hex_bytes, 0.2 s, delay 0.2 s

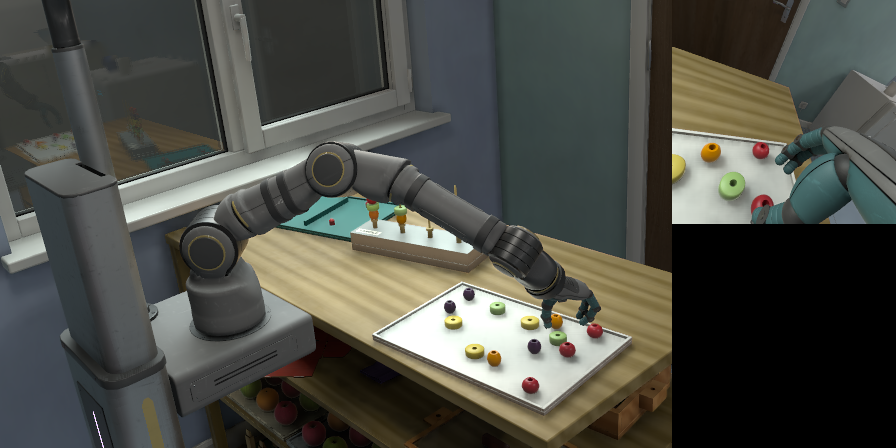R 307 670 1137, -4 95 31, 99 1 13, 45, tips 13 10 105, 20 68 105, 6 68 105. Base. Camera 746, -5 37 93, 99 12 0

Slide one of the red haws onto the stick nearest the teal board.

7F97FF8067FB80C8006FF800800800800800800800800800800800800
